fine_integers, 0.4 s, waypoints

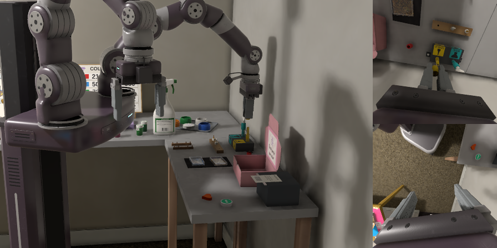R 309 -274 1007, -1 0 -100, 77 64 0, 94. L 477 428 844, 0 -1 -100, -39 92 0, 16. Base. Camera 692 -1314 1288, -24 93 -27, 97 25 1
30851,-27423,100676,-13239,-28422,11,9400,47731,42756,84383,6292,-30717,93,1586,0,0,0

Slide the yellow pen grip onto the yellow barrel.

30859,-27422,100673,-13235,-28414,16,9400,48121,44016,83414,6408,-30680,83,0,-9,-9,-1
